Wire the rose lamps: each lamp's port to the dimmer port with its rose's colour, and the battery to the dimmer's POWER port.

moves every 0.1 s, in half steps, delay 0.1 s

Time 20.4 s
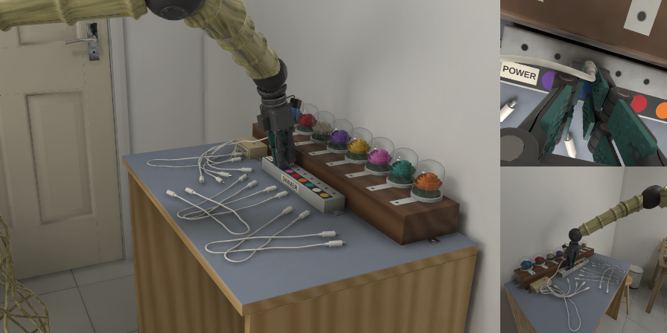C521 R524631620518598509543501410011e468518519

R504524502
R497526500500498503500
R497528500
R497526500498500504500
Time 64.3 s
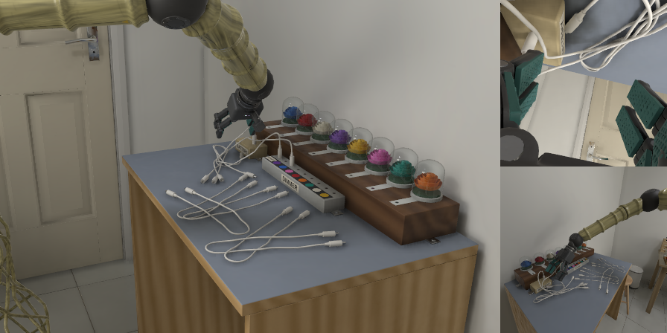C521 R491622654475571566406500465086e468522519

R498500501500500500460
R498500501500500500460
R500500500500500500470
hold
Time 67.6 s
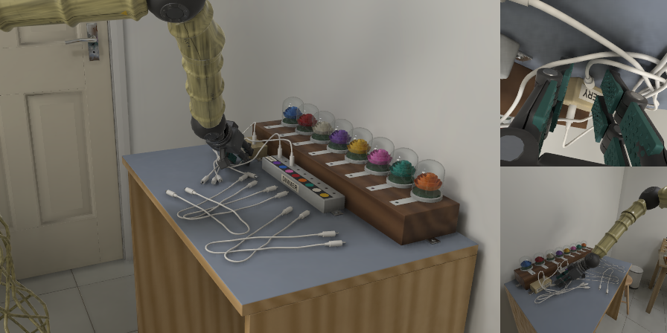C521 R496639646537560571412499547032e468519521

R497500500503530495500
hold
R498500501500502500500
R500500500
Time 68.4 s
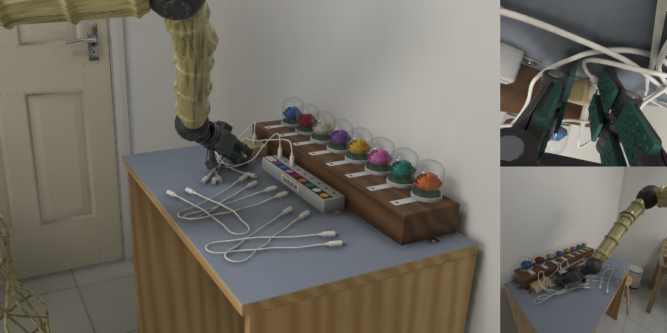C521 R495639646552557564422500563025e468519525

R507504509497444502475
R504504505497466502500
hold
hold
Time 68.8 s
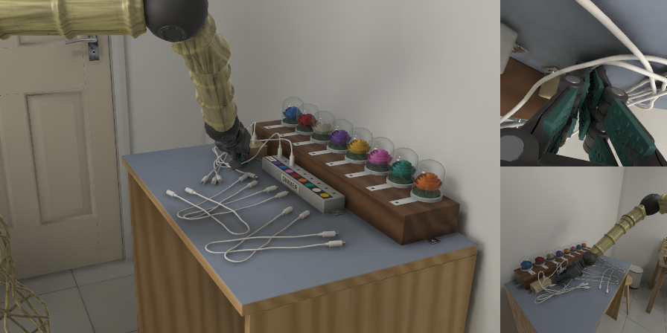C521 R497639648521560577404500526002e468527514

R494502502500502500500
R481500502503518500500
R466498502504538499500e497454551
R464496506502554499500e493440592
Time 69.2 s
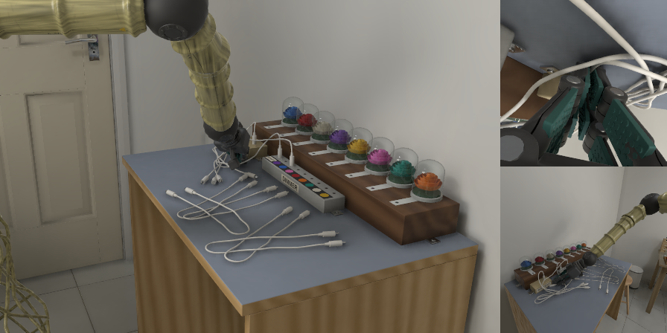C521 R497639648522560577404500528002e468525515

R472498509499564498500e487444617
R481502512497566500500e484466619
R483506511497560500514e483490605
R491500507499538498500
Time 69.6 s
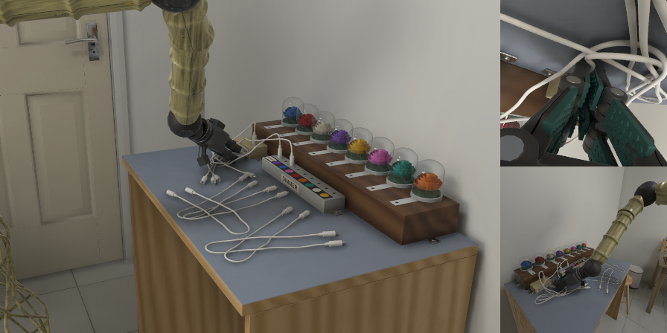C521 R490639650551559563423499563002e467516536

hold
hold
R499502498500506500507
R498502501500526500500
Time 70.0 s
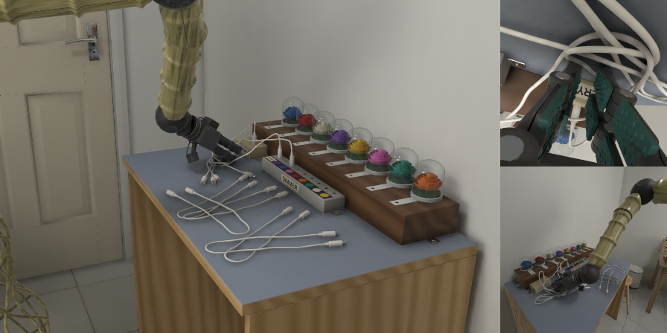C521 R488639651564559550439500579016e465516544

R497502505500544497500
R494502505500534497500
hold
hold
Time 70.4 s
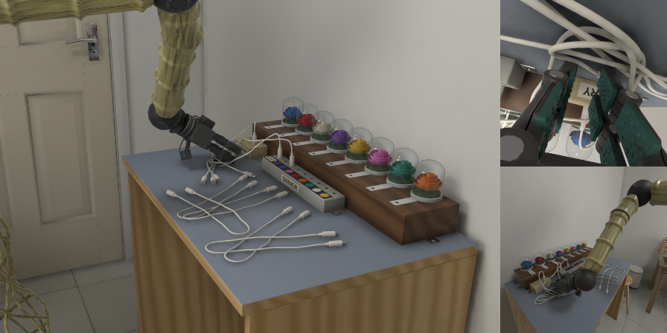C521 R488639652574558535458500591024e464519551

hold
hold
hold
R500502500
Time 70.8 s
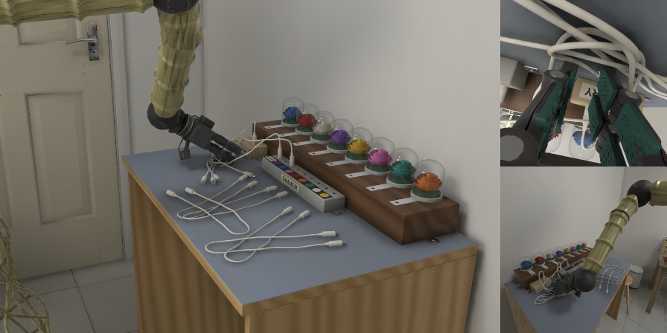C521 R488639651574557534458500591024e464519552

R500502500501500502490
R500502500500500500476
hold
hold
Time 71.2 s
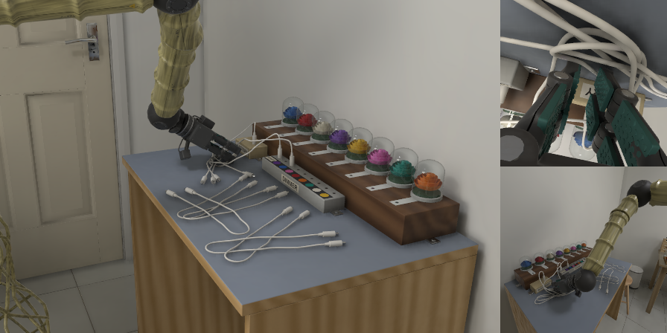C521 R488639651574558534459500591018e464519551

hold
R500490500
R502478499500500503500
R503462490500502503500e499460486
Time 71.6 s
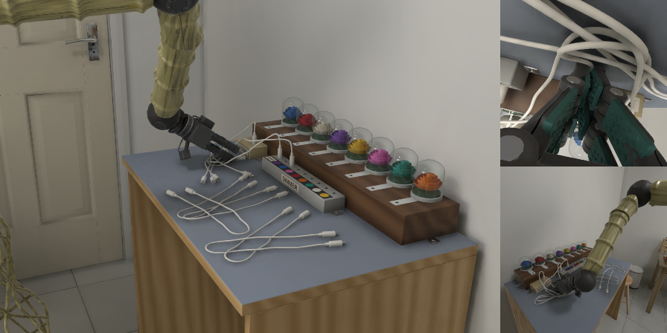C521 R488639651574557534458500591002e464519551

R504450482e498450481
R505448471498506501500
R510456461498512504500
R517476454500514503500
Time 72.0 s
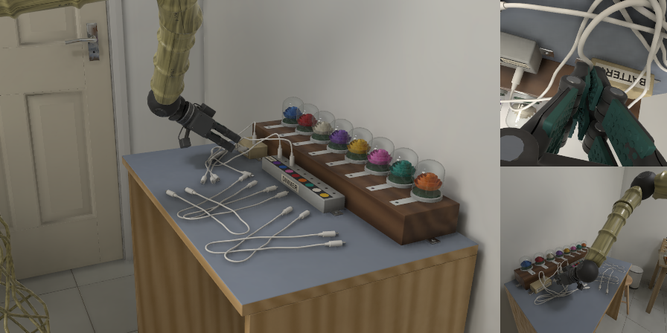C521 R489629647574559532460500592002e464509547

R525498450498514501500
R522526457498514501500
R518544471500514503500e506530498
R512550486500512503500e505536509
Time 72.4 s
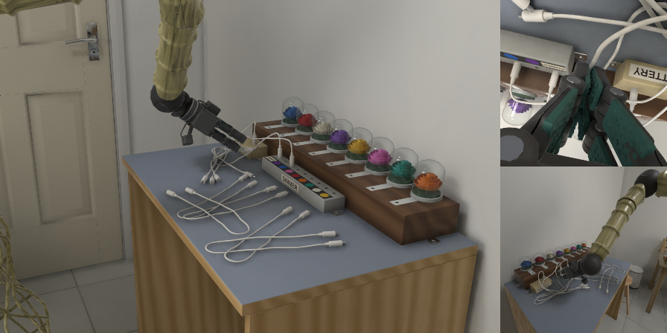C521 R493628637576561524470500595002e465508541

R506544495498508501500e502534516
R502532499498504501500
R500520500500502500514
R502510499
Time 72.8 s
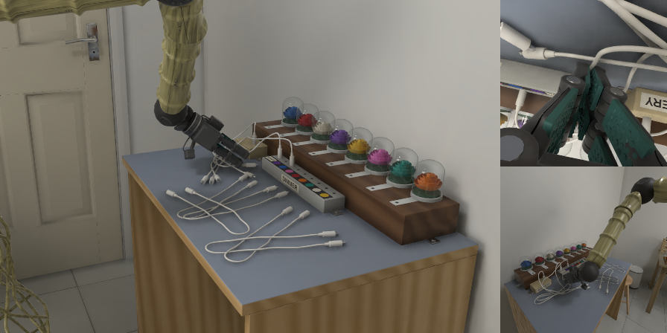C521 R495638635576562519476500597002e465515543

hold
R500500500
R500496500498500501535
R507470499500506503500
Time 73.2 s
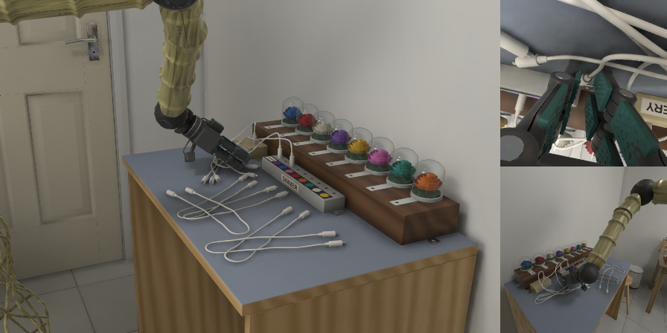C521 R495639635577562518477500597016e465516544

R516442500500512503500
R524434502499514506500
R527446502499512506500
R521468501500508503500
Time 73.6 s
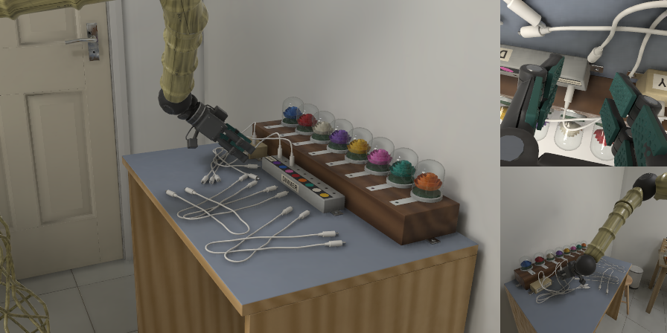C521 R498629635576564513484500599051e465509542

hold
R502498499
hold
R501502502500502500476
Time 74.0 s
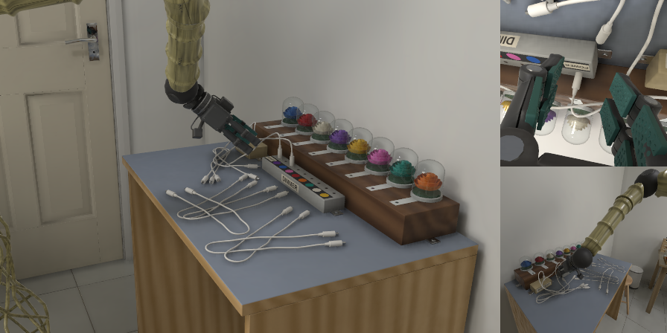C521 R501625635575565510487500599051e464507541

R509520508499516506500e498516527
R515542516499530511500
R512550516499528511500
R506546508499518508500
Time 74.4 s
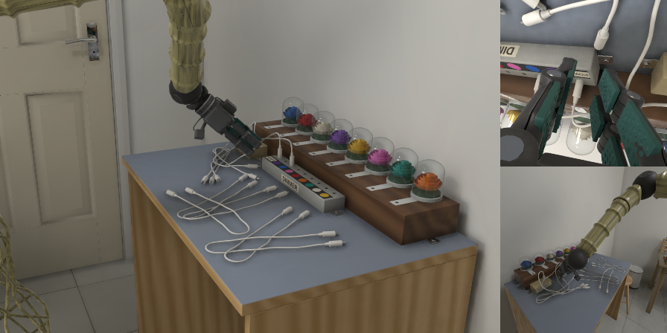C521 R502628636574567504495499600027e464511547

R502534503501508504500
R500526500
R500520500500500500500
R498514501500500500473
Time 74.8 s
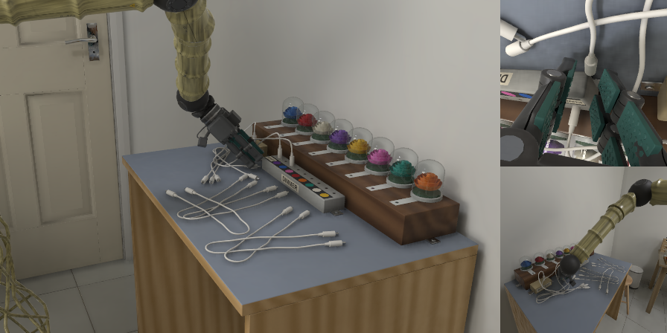C521 R504638638570571495507500600027e464519550

R498508501
hold
hold
hold
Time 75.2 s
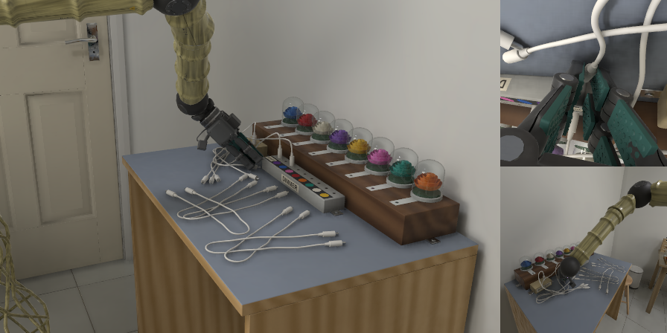C521 R504640638570571495508500600011e464520551

hold
hold
R501496502500500503500
R503484500501498507500
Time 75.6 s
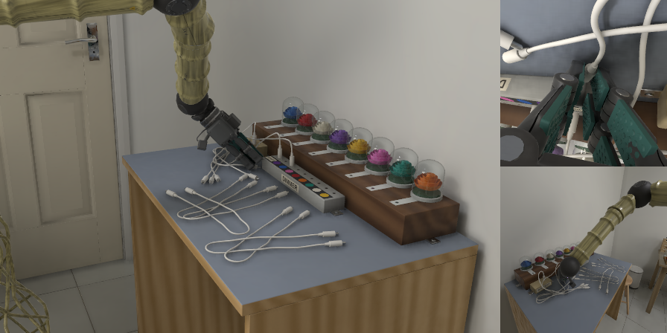C521 R504640638570571495508500600011e464520551

R504464499500494513500
R502450496501486517500
R503444495500466520500
R506444495499448521500
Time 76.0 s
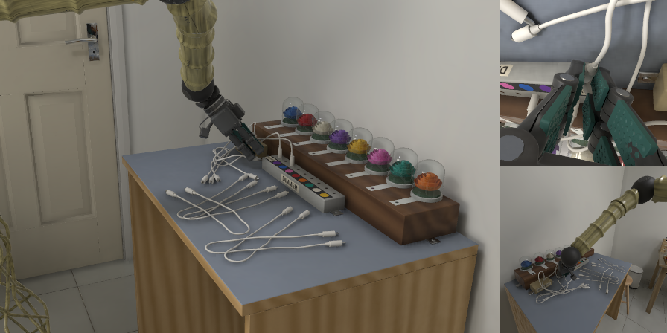C521 R504632638563578501499500600011e465514545

R506448495497440522500
R504452499494436522500e489430447
R504458505494440518500e486436473
R501460512493446513500
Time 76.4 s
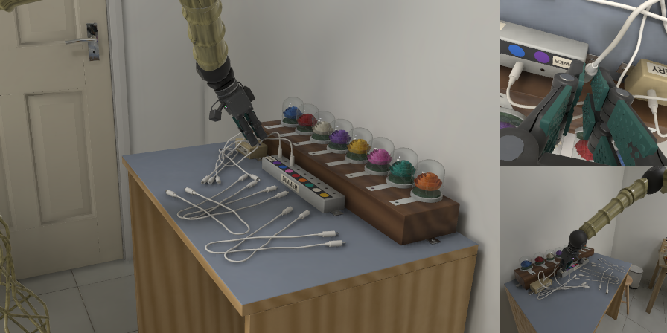C521 R505621637545587522455500590011e464501530

R501466512491452512500e493470491
R501470514491454512500e497488490
R499472518490452510500
R499474521489450509500
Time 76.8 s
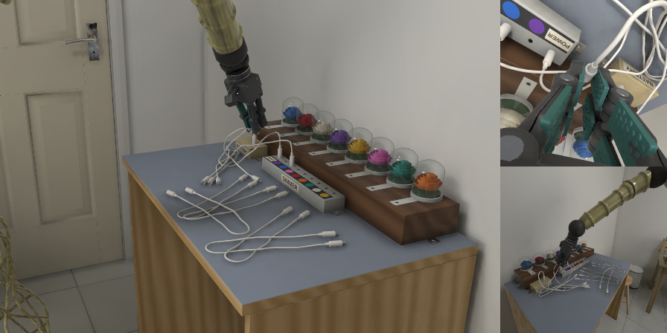C521 R505614640527592530426500568011e463494527

R498474527489446509500
R495474532486440508500
R491474537482436506500
R490474546480432503500
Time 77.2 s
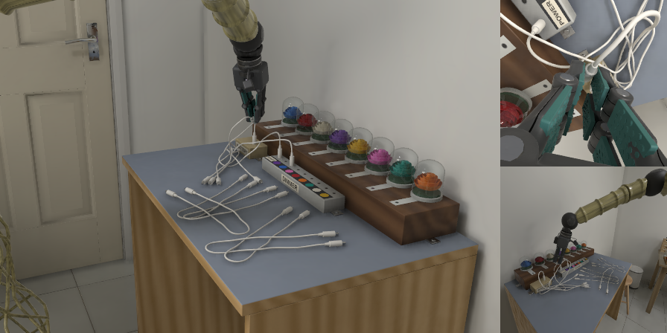C521 R505608646509596528405499531011e465502525

R488476550478428502500
R487476551479426499500
R485478552479426496500
R485478552480426490500
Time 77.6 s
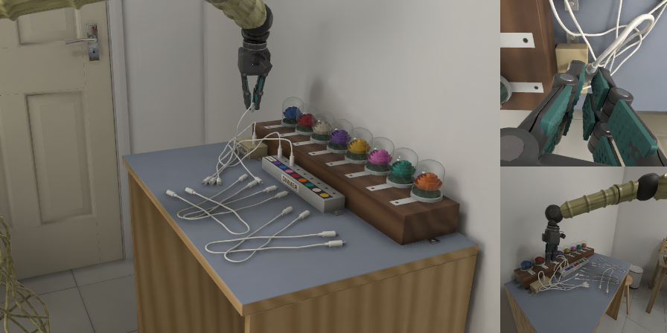C521 R503602657496599514403499477011e465509539

R485484552480428488500
R491492553482426486500
R498504552483426485500
R509516547486426483500
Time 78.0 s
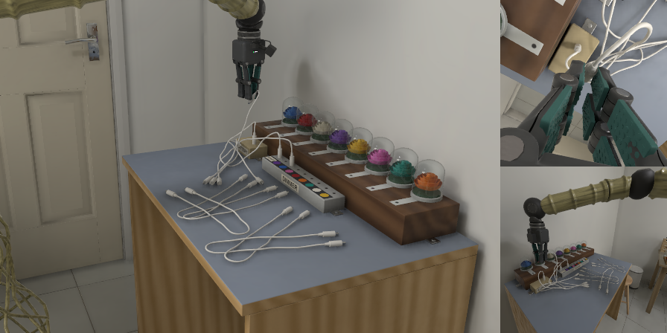C521 R500600668501600498430500429011e461511558

R516528536490428480500
R520534525493426478500
R524536517496428478500
R523538510498428478500e504502489
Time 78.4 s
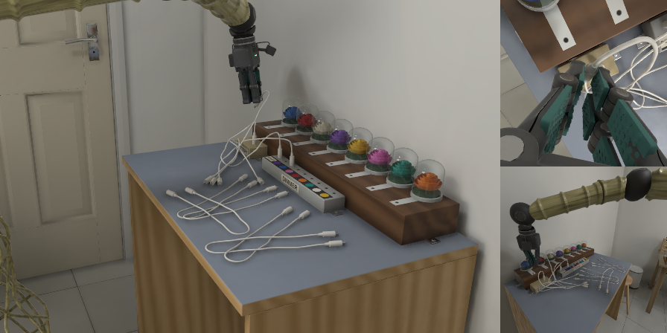C521 R504606676518598496478500402011e457514569

R523538507501428479500
R521534504505432481500
R517528502506442485500
R513518500504462489500
